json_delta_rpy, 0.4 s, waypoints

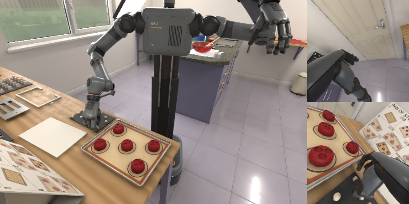R 494 -309 21, 1 1 -100, 100 1 1, 14, tips 17 25 107, 26 68 109, 6 44 75, -13 40 67. L 440 358 445, 0 -2 -100, -97 -24 0, 96, tips 17 13 122, 29 -106 123, 6 -107 125, -18 -107 121. Base. Camera 1081 56 572, -84 -11 -53, -14 99 2

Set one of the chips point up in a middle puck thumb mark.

{"right": {"position": {"x": -0.6, "y": -4.6, "z": -11.7}, "grip": 0.06, "thumb": {"thumb_x": 0.0, "thumb_y": 5.0, "thumb_z": 0.0}, "index": {"index_x": -0.2, "index_y": -7.4, "index_z": 0.0}, "middle": {"middle_x": 0.0, "middle_y": -0.7, "middle_z": 0.5}, "ring": {"ring_x": 0.0, "ring_y": 0.0, "ring_z": 0.6}}, "left": {"position": {"x": -0.1, "y": 0.0, "z": 0.1}}, "base": {"forward": 0.1, "left": 0.0, "turn_left": 0.0}}
